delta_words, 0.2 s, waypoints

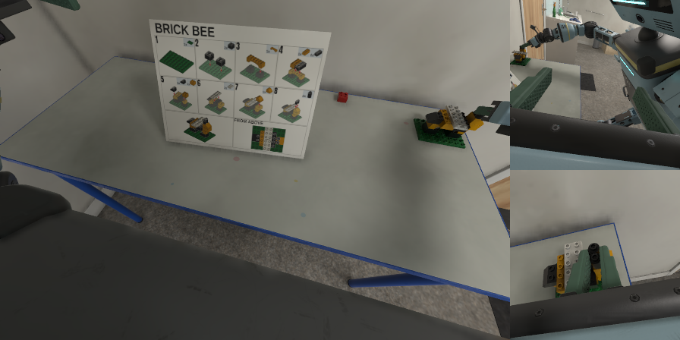R 622 344 405, 23 54 81, 96 0 -27, 14. L -251 80 241, 92 7 -39, -39 0 -92, 110. Base. Camera 450, 0 84 54, 100 0 0

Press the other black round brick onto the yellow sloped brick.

R down 1 tipaway 0 close 13 L right 0
